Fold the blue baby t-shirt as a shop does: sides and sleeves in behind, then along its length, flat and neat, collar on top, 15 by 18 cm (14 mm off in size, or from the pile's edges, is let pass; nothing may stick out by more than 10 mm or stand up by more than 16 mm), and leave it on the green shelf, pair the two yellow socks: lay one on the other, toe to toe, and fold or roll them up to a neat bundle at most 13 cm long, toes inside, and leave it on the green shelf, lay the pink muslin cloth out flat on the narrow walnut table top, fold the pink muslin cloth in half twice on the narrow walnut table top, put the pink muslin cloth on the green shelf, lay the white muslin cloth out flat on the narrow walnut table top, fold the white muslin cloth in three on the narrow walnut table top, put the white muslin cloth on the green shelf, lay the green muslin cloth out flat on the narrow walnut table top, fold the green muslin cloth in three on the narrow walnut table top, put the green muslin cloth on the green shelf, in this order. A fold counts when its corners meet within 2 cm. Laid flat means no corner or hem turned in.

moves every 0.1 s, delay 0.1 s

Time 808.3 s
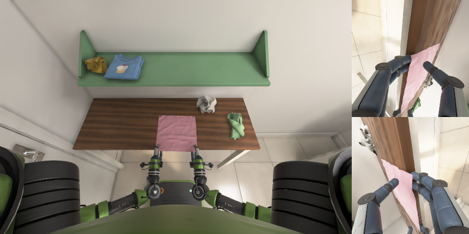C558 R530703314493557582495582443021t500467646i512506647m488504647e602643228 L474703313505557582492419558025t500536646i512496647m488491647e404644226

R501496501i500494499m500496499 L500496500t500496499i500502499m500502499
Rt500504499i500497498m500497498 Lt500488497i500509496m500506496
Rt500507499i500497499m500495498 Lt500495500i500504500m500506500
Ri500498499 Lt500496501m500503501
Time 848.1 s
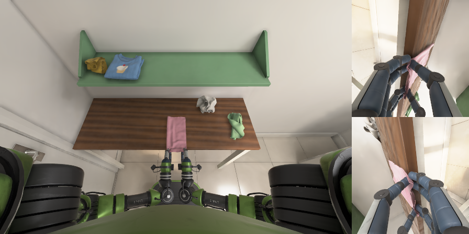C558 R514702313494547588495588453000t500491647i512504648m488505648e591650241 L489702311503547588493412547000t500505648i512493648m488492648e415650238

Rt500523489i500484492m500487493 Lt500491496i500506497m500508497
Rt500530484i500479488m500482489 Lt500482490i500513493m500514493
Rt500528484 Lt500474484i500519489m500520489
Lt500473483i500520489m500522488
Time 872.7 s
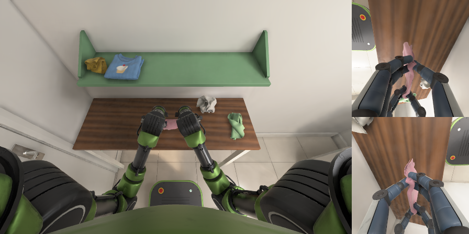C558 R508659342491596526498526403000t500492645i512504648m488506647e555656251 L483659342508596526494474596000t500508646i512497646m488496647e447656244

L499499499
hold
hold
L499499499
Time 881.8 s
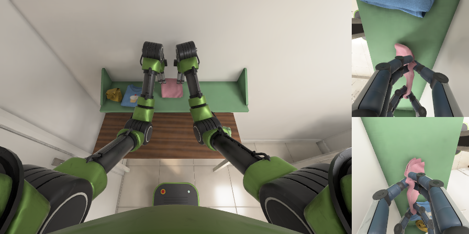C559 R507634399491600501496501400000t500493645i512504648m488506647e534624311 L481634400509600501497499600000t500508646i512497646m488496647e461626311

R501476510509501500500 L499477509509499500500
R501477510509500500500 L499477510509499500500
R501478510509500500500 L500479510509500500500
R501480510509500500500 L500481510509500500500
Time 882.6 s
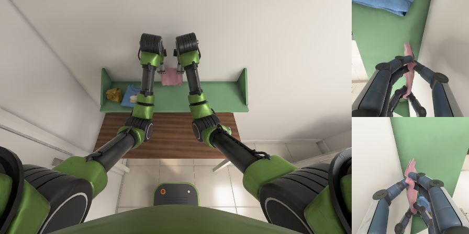C559 R507622406491598518495518402000t500493645i512504648m488506647e533621312 L481622407509598518496482598000t500508646i512497646m488496647e462624313

R501495502
R501497501502500500500
hold
hold
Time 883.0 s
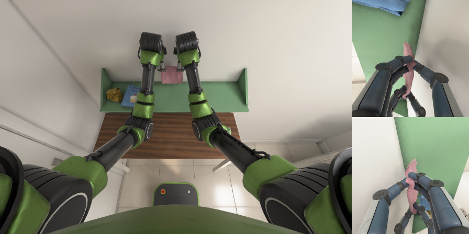C559 R507620407491598520495520402000t500493645i512504648m488506647e533621313 L481620408509597520496480598000t500508646i512497646m488496647e462623313

hold
R501499498
hold
hold
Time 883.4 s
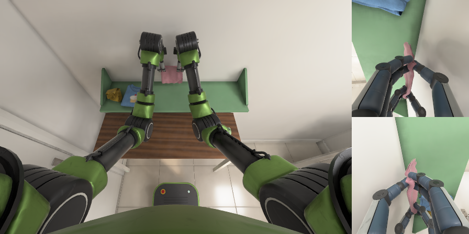C559 R507620408491597521495521402000t500493645i512504648m488506647e533621312 L481620408509597520496480598000t500508646i512497646m488496647e462623313

hold
hold
hold
hold
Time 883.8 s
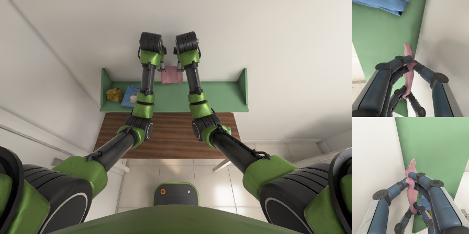C559 R507620407491597521495521402000t500493645i512504648m488506647e533621312 L481620408509597520496480598000t500508646i512497646m488496647e462623313

hold
hold
hold
R501501500 L499501499
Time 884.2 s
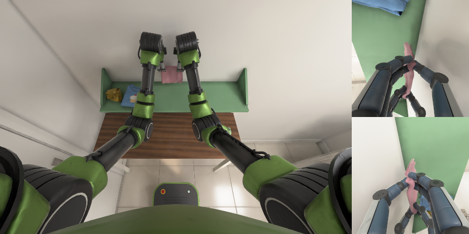C559 R507620407491597521495521402000t500493645i512504648m488506647e533621312 L481620408509597520496480598000t500508646i512497646m488496647e462623313

R501503501 L499503500
R501506502 L499506501501500500500
R501509502501500500500 L500510502
R501512501 L500513501502500500500
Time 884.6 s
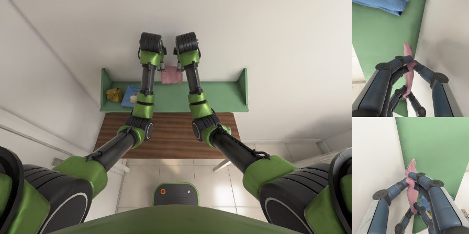C559 R507622408491597521495521402000t500493645i512504648m488506647e533622312 L481622408509597521496479598000t500508646i512497646m488496647e461624312

R502514499502500500500 L500515500
R502515493502500500500 L500515493502500500500
R501515487503500500500 L500515487503500500500
R501514481503501500500 L499514482503499500500
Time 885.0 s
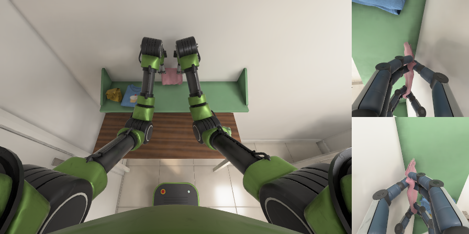C559 R507626408491597522496522403000t500493645i512504648m488506647e534625309 L481626408509597522496478597000t500508646i512497646m488496647e461627309

R501512478503501500500 L499513479503499500500
R501511477503501500500 L499512477503499500500
R501511477503500500500 L500512477503500501500
R501511478504500500500 L500512477504500501500
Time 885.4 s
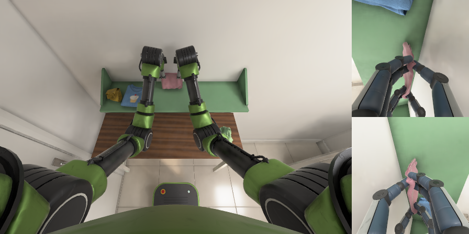C559 R507630402491596526495526403000t500493645i512504648m488506647e535631303 L481630402509596526495475597000t500508646i512497646m488496647e460633302

R501512478504500500500 L500512478504500500500
R501511479 L500512479504500500500
R501510481503500500500 L499511481503499500500
R501509484503500500500 L499509484503499500500
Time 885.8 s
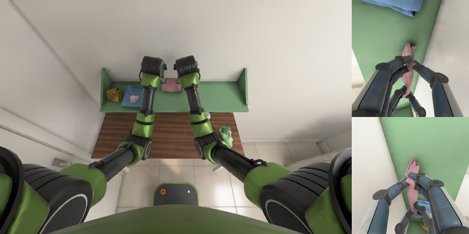C559 R507634396491595530495529404000t500493645i512504648m488506647e536637296 L481634396509595530496471596000t500508646i512497646m488496647e459639295

R501508486 L499508487
R501507489502501500500 L500506490502500500500
R501504492 L500505492
hold
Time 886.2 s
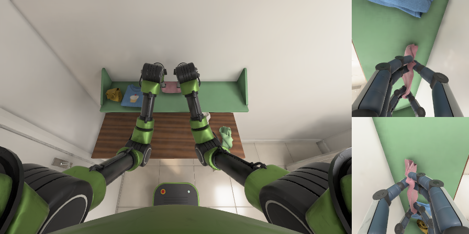C559 R507636392491594532495532405000t500493645i512504648m488506647e537640292 L481636392509594532495468595000t500508646i512497646m488496647e458641291

hold
hold
hold
R501500498501500499500 L500501497
R501501496 L500502496501500500500
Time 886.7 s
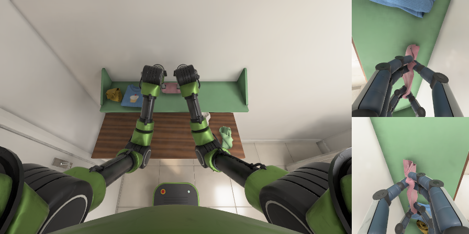C559 R507637391491594532495532405000t500493645i512504648m488506647e537640291 L481637392509594532496468595000t500508646i512497646m488496647e458642290

R501503493502500500500 L500503493502500500500
R501505491503500500500 L499505491503500500500
R501508488504500500500 L499507487504499500500
R501510485505500500500 L500510485505499500500
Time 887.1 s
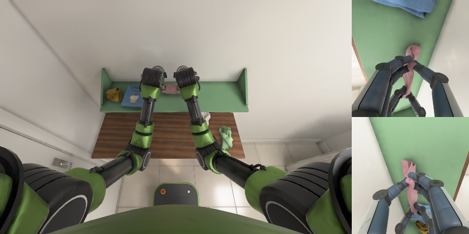C559 R507639389491593535495535406000t500493645i512504648m488506647e538642288 L481639389509593535495465594000t500508646i512497646m488496647e458644287

R501511483506500500500 L500512483506499500500
R501513481506501500500 L500514482506500500500
R501515481507501500500 L499515481507500500500
R501516481507501500500 L499516480507500500500
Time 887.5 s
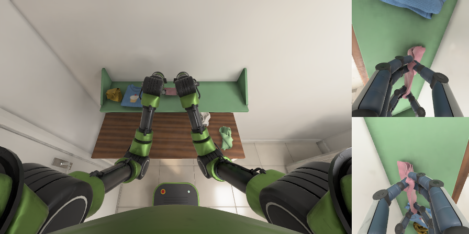C559 R507642385492591541494540409000t500493645i512504648m488506647e540646280 L481642385509591540495460592000t500508646i512497646m488496647e456648278

R501516481507500500500 L499516480508499500500
R501516480508500500500 L500517480508499500500
R501516480508500500500 L500517481508499500500
R501516481508501500500 L500517481508500500500
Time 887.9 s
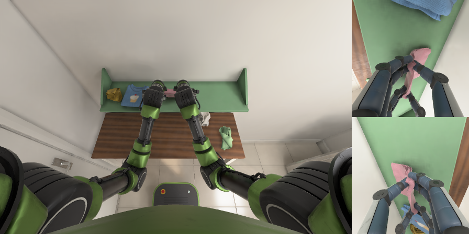C559 R507648379492587548494548412000t500493645i512504648m488506647e544650270 L481648379509587548494453588000t500508646i512497646m488496647e453651267

R501515482507501500500 L500515481508500500500
R501514483507501500500 L500514482507500500500
R501511485506500500500 L499511484506499500500
R501509487505500500500 L499509487505499500500
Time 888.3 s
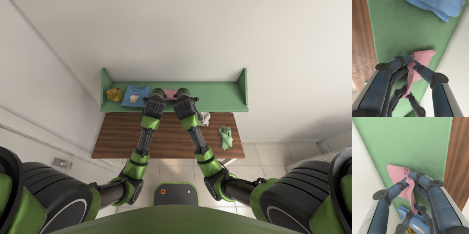C559 R507652375492584554494554416000t500493645i512504648m488506647e547652261 L481652375509584554494446584000t500508646i512497646m488496647e450653257

R501506490504500500500 L499507490
R501505492 L500505493
L500503495501500500500
hold
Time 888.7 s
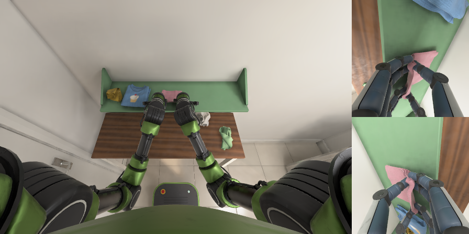C558 R504660372492582557494557418000t500493645i512504648m488506647e546660257 L479660372509582557494444582000t500508646i512497646m488496647e445660253

hold
hold
R502499500t500520489i500483491m500484492 L499500500t500479488i500513493m500517491
R502499501t500505495i500499496m500498496 L498499501t500494495i500499498m500502496
Rt500487500i500511499m500514499 Lt500512499i500484500m500485499
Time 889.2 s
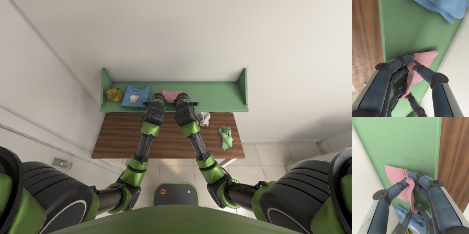C559 R507654372492582557494557418000t500493645i512505647m488506647e549653257 L481654373509582557494444582000t500508645i512496645m488495647e448654253

R502498500t500481501i500519499m500518500 Lt500518500i500481501m500483499
Rt500478502i500522500m500520501 L500498499t500521501i500478501m500479500
R500497498t500488501i500515500m500511501 L500498497t500512501i500488501m500487500
R500498497t500496500i500507500 L500497496t500504501m500494501
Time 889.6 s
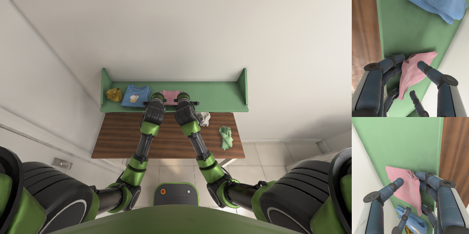C559 R507654373492582557494557418034t500473646i512524646m488525647e549653257 L481653373509582557494443582034t500527645i512477646m488476646e448654253

R500497495 L500498495
R501497495 L500497495t500499500i500498501
R501497494 L500497495
R501497494 L500496494
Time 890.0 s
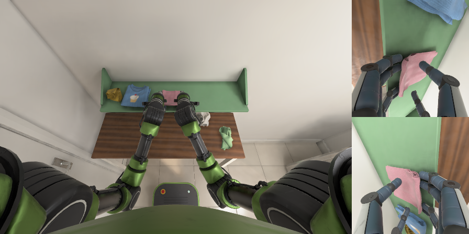C558 R505659371492582557493557418035t500473645i512526646m488525647e546660256 L478659371509582557494443582035t500527645i512475647m488475647e445660252

R500497493 L500496493
R500497494 L500497494
R500497495 L500498495
R500498495 L500498495
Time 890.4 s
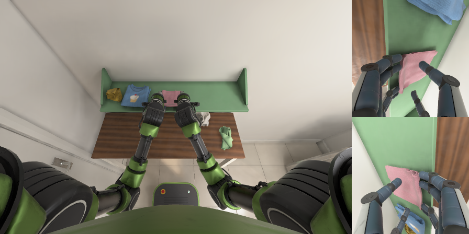C558 R505659369492582557493557418035t500473645i512526646m488525647e547660255 L478659370509582557494443582035t500526645i512474647m488475647e445660251

R500498494 L500498494
R500497491499500500500 L500497491499500500500
R500496488498500500500 L500496488498500500500
R501494485496500500500 L500494485497500500500
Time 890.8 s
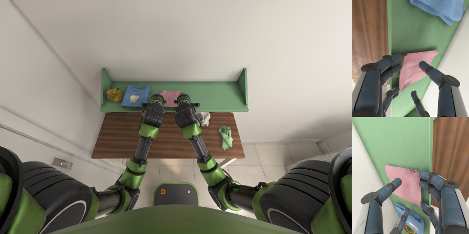C559 R507651367492582556494556417035t500473645i512526646m488525647e550653255 L481651367509582556494444583035t500526645i512474647m488475647e447654250

R502493483495500500500 L500493483495500500500
R505492482494500500500 L499492482494501500500
R508492483494499500500 L499492483494501500500
R511492485495499500500 L498492485494501501500
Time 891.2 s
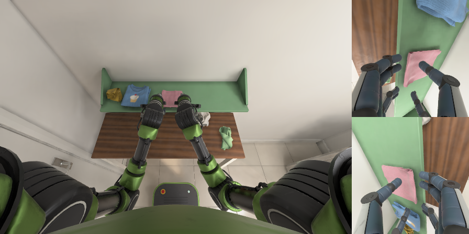C558 R506656362492586551494551414035t500473645i512526646m488525647e547660254 L477656362509586551495449586035t500526645i512474647m488475647e444661250

R511492488495500500500 L498493488495500501500
R510494491496500500500 L498493491496500500500
R508495494 L498495494497500500500
R505497496
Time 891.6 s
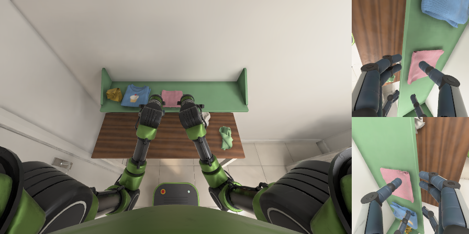C558 R509654359492587548494547412035t500473645i512526646m488525647e548660254 L477654359509588547495453588035t500526645i512474647m488475647e444661251

R502498497499500500500
R501499498 L500499498
hold
hold
hold
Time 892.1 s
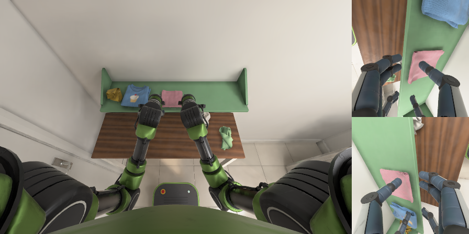C558 R510654359492588547494547412035t500473645i512526646m488525647e548660254 L477654359509588547495454588035t500526645i512474647m488475647e445660251

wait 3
R502499494 L500499494499499500500
R505499489499501501500 L500499488498499499500
R509500480497502502500 L499499479496498499500
R513500473495503504500 L498500472495497498500
R518501467494504505500 L498501466493495498500
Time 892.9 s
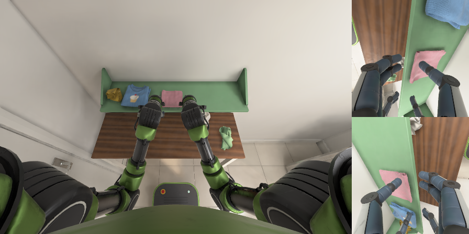C559 R515647355491589545492544411035t500473645i512526646m488525647e553654251 L479647354509589544493457590035t500526645i512474647m488475647e447654249

R521503465493505506500 L499503463491494498500
R524507470492506509500 L501507466490495498500
R526513479491506511500 L503513472489496498500
R525522488491506513500 L507522479490497499500
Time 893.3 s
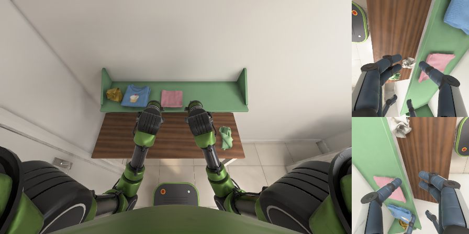C558 R518655345486591539484537409035t500473645i512526646m488525647e554661243 L476655345509593537487464593035t500526645i512474647m488475647e442661245

R522530493492506514500 L510530486492498499500
R518534496493505513500 L511534490494499500500
R514534496495504511500 L510533493495500500500
R510528497497503508500 L508527494
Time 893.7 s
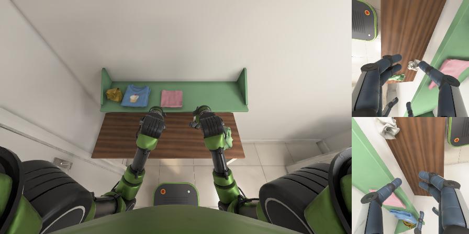C558 R524664343475591532474526407035t500473645i512526646m488525647e555660236 L479665340509595529485473595035t500526645i512474647m488475647e440661242

R506521497498502506500 L506521496497500500500
R504513498
L502506499
hold
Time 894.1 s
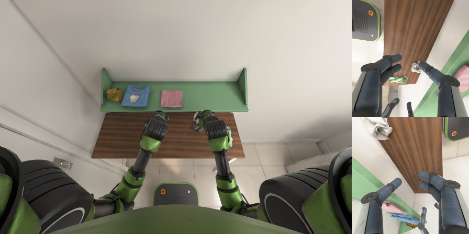C558 R526671343470590531470522407035t500473645i512526646m488525647e555660232 L481671339509596526485476596035t500526645i512474647m488475647e440661242

R500500499
hold
hold
R500501498 L500502498
R500508499e500509501 L500509499e499508499
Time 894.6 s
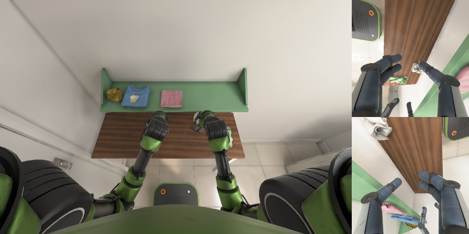C558 R526672343470590531470522407035t500473645i512526646m488525647e555660232 L481671339509596525485476596035t500526645i512474647m488475647e440661241

R500518499e500517501 L500518499e499517499
R500527499e500525500 L499527499e499525498
R500530499e500528499 L499530499e499528498
R500530499e500529499 L500530499e499529498
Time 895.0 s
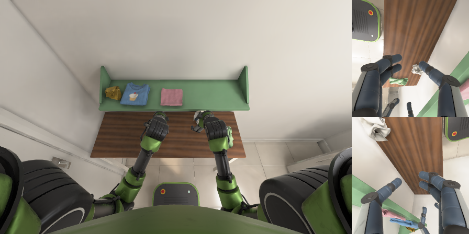C558 R530672343470590530471522407035t500473645i512526646m488525647e559658232 L484672339509596525485476596035t500526645i512474647m488475647e443659241

R499524499e500529502 L500525499e500529501
R499515499e500521503 Le501521501
hold
R500502499
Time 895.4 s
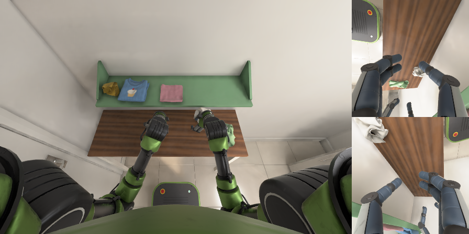C559 R524666340470590531471522407035t500473645i512526646m488525647e554654230 L479666337509596526485476596035t500526645i512474647m488475647e438655239

hold
hold
R500501498 L500501498
R500505499e500506501 L500505499e499506499
R500512499e500513501 L500512499e499512499
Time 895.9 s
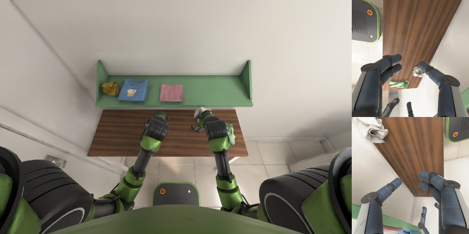C559 R524666340470590531471522407035t500473645i512526646m488525647e554654230 L479665337509596525485476596035t500526645i512474647m488475647e438654239

R500519499e500521501 L500520499e499520499
R500526499e500525499 L500527499e499525498
R500532499e501527498 L500532499e498527497
R500532498e501528498 L500532498e498528497
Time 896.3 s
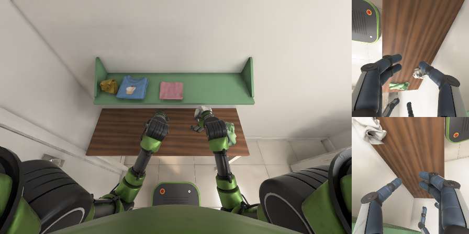C559 R528673340470590530471522407035t500473645i512526646m488525647e558659229 L483673336509596525485476596035t500526645i512474647m488475647e441659238

R500531498e500528498 L500531498e499528497
R500528498e500528500 L500528499e499528499
R500527499e500528500 L500527499e500528499
R500527499e500528501 L500527499e500528500
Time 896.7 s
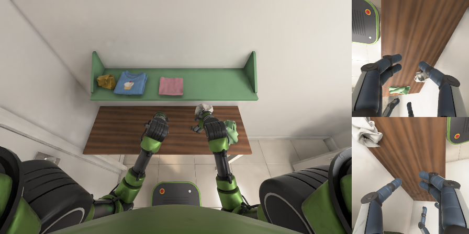C559 R532667344469590530472522407035t500473645i512526646m488525647e563653233 L487667340508596526484476596035t500526645i512474647m488475647e446654241

R500528499e500528501 L500528499e500528499
R500528499e500528501 L500528499e500528499
R499527499e500528501 L500527499e500528499
R499526499e500528501 L500526499e500528500
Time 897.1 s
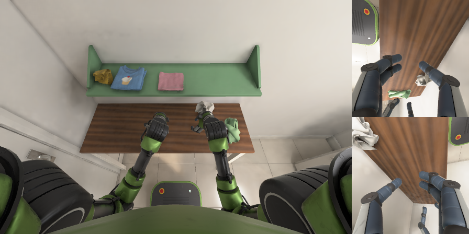C558 R530670341470590530471522407035t500473645i512526646m488525647e560657230 L485670338509596525485476596035t500526645i512474647m488475647e443657239

R500526499e500528501 L499526499e500528499
R500526499e500528500 L500526499e500528500
R500526499e500528500 L500526499e500528500
R500524499e500528502 L500524499e501528501
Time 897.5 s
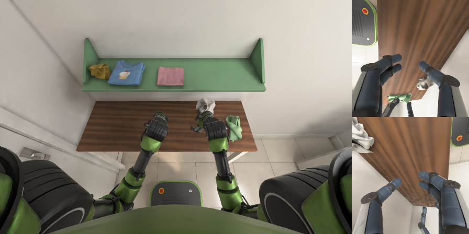C558 R533671343470590531471522407035t500473645i512526646m488525647e563658232 L488671339509596525485476596035t500526645i512474647m488475647e446658241

R500518499e499526503 L500518499e501526502
hold
hold
hold
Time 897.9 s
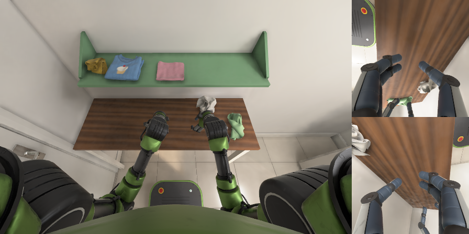C559 R526668340470590531471522407035t500473645i512526646m488525647e556657230 L481669337509596526485476596035t500526645i512474647m488475647e440658239

hold
R502502499499501500500 L502502501
R505503499 L504504504500499499500
R510505500499503499500 L509506508500498498500
R514506501499504499500 L513509512500496497500
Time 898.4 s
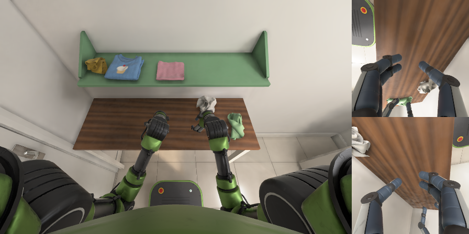C559 R528669341470591530470521407035t500473645i512526646m488525647e556656230 L482669338509596525484476596035t500526645i512474647m488475647e440657240

R520509503498505498500 L518512517500495496500
R524510505497506498500 L523514522499493495500
R529512509497507498500 L528516526499492494500
R531513512496508498500 L532517529499491493500
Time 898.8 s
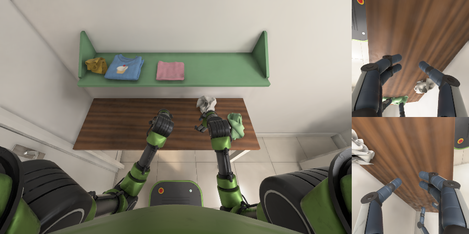C559 R535672342473592529464519408035t500473645i512526646m488525647e555657231 L489673344512596525476478595035t500526645i512474647m488475647e444657246

R533514515496508497500 L534517531499491493500
R533514516496509497500 L535517531499491493500
R532513518497509496500 L536516531498491494500
R531512521497509497500 L537515531497491495500
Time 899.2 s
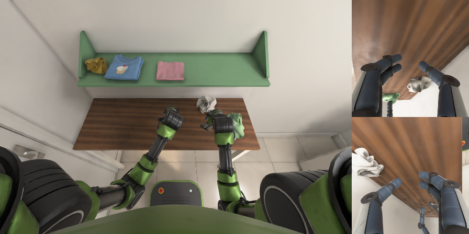C559 R545677347479594527457516411035t500473645i512526646m488525647e553657235 L500679354516595525465482592035t500526645i512474647m488475647e451656256

R531512525498509497500 L538514531497491495500
R530511529498510497500 L537513531497492496500
R528510530498509496500 L535511529497492496500
R525509530498508496500 L533509527497493496500
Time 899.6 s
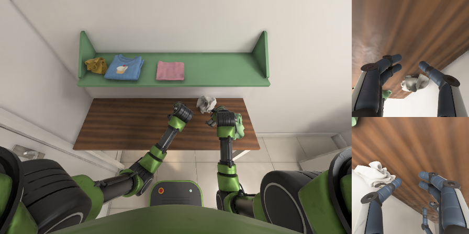C559 R555681356484595527448515416035t500473645i512526646m488525647e553657244 L512684364519596523456487589035t500526645i512474647m488475647e460652267

R521507527498507497500 L528507523497494497500
R517505524499506498500 L524506518497495497500
R512503518499505498500 L518504513
R508502513 L512502509499497498500
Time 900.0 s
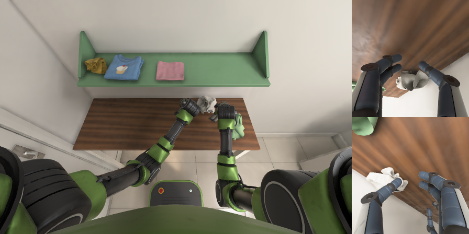C558 R564681367488596526443515419035t500473645i512526646m488525647e555655255 L523685374520596521451492587035t500526645i512474647m488475647e469647278

R504501507500502499500 L507500505
hold
L501499500500500500500
hold
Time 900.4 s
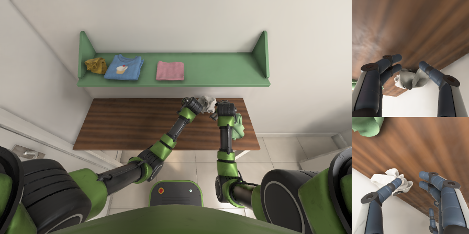C558 R565682369490596526441515420035t500473645i512526646m488525647e556655257 L525685375521596521450492586035t500526645i512474647m488475647e471645280

hold
hold
hold
R499499499 L498499499
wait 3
